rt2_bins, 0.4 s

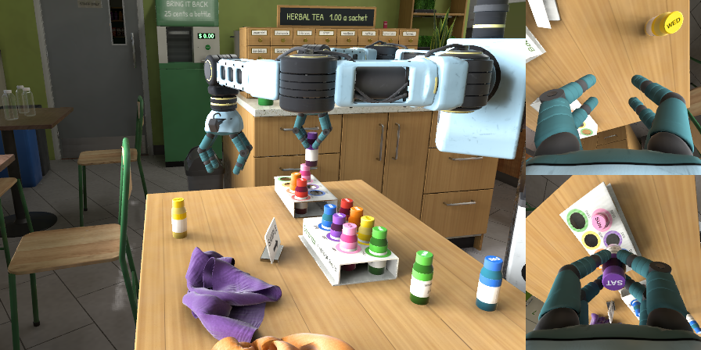R 441 15 171, -1 0 -100, -98 -21 1, 6, tips 19 -10 130, 19 12 130, -19 12 130, -19 -10 130. L 554 261 150, 0 -2 -100, 96 29 0, 46, tips 18 32 131, 19 -31 131, -19 -31 131, -19 31 131. Base. Camera -9 1095 436, 46 -84 -29, -87 -49 0

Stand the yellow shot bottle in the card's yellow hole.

0 128 128 128 128 128 128 255 128 128 128 128 128 128 128 128 128 128 128 128 158 191 119 130 128 115 149 128 128 128 128 128 128 128 128 128 128 128 128 128 128 128
